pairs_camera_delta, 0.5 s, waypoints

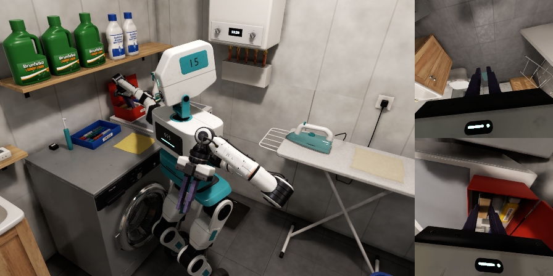R -557 -227 2039, 15 64 75, -88 -27 40, 29. L -84 240 955, -30 95 6, 84 29 -45, 18. Base. Camera 939, 3 -86 -51

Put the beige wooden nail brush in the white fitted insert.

R: rotation rx=-0.1 ry=+0.0 rz=+0.0 grip=+15 | L: position x=+0 y=+0 z=+0 | base forward=+0 left=+0 turn_left=+0.0
